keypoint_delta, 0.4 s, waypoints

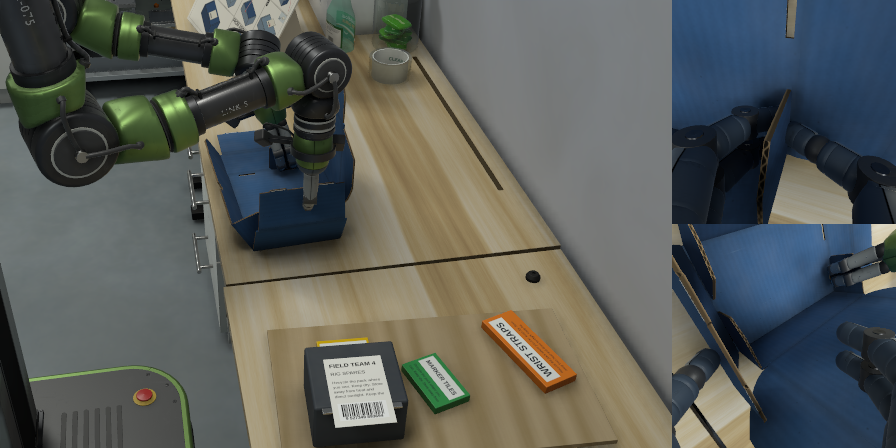R -18 773 1184, -6 80 60, -3 -60 80, 85, tips 0 -56 144, 12 46 147, -12 46 147. L -64 905 1410, 28 95 -14, -23 21 95, 0, tips 0 8 141, 12 -6 143, -12 -6 145. Base. Camera 922, 2 60 80, 100 -3 0

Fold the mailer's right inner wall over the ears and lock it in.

R463532366497501508627505473t500502501i500506500m500506500 L498512499498500501498500501t500481490i500518493m500519490 B500500500
